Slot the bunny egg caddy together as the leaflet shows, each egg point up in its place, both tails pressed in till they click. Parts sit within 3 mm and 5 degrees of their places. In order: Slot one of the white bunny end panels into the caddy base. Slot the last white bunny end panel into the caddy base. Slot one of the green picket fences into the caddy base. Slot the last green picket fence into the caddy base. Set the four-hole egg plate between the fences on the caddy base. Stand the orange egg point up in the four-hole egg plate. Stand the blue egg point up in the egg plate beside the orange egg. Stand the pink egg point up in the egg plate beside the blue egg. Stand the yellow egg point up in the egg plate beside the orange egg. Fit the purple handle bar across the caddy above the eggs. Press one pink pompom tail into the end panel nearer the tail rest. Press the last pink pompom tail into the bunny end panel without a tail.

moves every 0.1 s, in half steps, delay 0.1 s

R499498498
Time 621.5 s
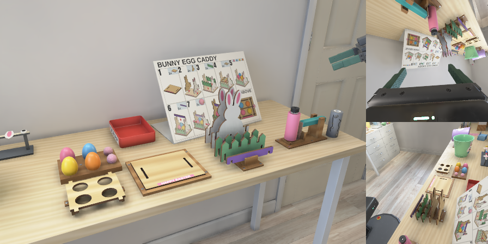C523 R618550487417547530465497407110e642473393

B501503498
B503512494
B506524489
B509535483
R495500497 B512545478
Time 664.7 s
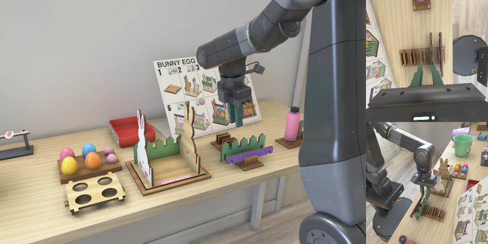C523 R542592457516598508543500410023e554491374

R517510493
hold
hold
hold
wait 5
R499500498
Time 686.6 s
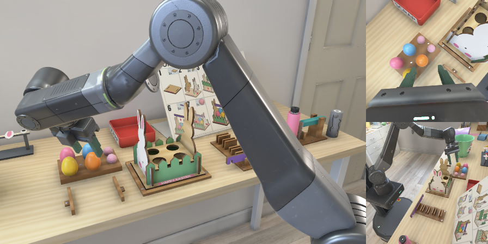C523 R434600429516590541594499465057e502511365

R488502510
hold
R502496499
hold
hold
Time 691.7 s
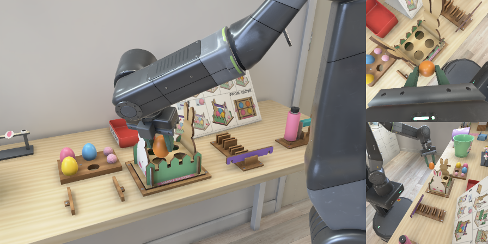C523 R491587415514590542595500467042e552487351

R555510563
R523518568
R494522569502498499500
R478522565
R474520560
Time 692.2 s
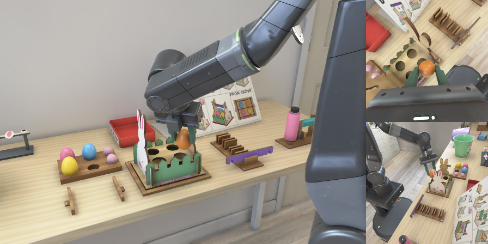C523 R499591431514590542595500469042e549488356

R477516549
R485512534
R495506516
R499500504
hold
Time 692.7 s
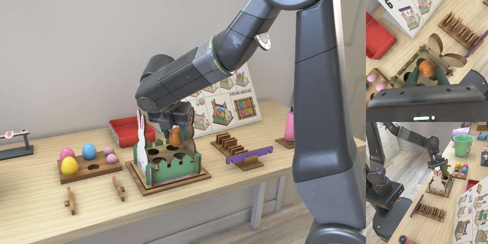C523 R494595443514590542595500469042e540491364

hold
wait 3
R497510509
R491520519
R488526522
R491524517
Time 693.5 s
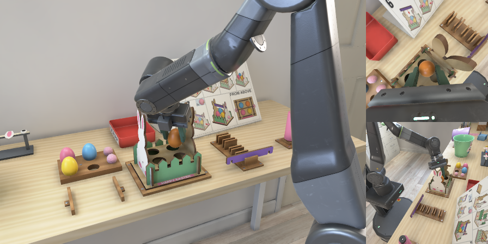C523 R493597445514590542595500469042e538492366

R495520512
R500514506498500501510
R502508501498500501506
hold
hold
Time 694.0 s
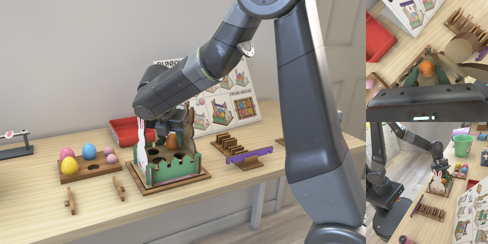C523 R492602448514590541595500469052e534495370

hold
hold
hold
hold
R501482498
R503466491
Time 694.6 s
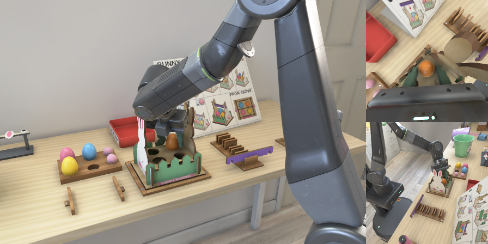C523 R492602448514590541595500469048e534495370

R517458468
R529458443
R537456424
R534458414
R512464410500490500500
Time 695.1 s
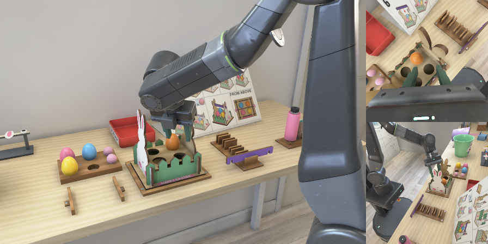C523 R498591434514590542595500469048e545489360

R482472414500478500508
R443488430500468500500
R413502447500460500500
R396510461498456501500
R394512470498454501500
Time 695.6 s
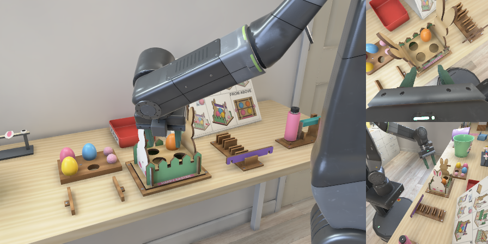C523 R485587415502590544600500495056e553487350

R393516485500450500500
R394520501500448500500
R399522527498446501500
R409522551498446501500
R421522570501450502500
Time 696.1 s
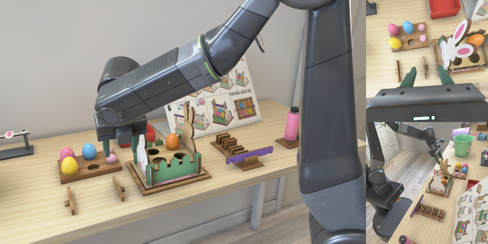C523 R457592416483590540591499541056e538490354

R433524581501454502500
R438524586501454502500
R442522585501456502500
R447518579501460502500
R455516570500464500500
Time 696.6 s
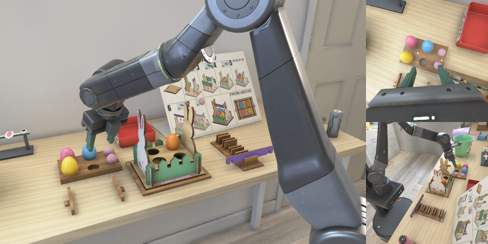C523 R439598437467590529566500575056e522499368

R466512552500472500500
R479508534501482502500
R492502515502490501500
hold
hold
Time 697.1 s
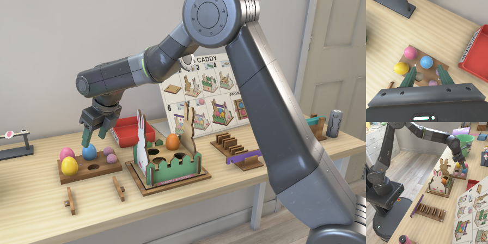C523 R432601448462590522550500586056e515506378

hold
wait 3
R494514502
R487532506
R484542509
R486538509
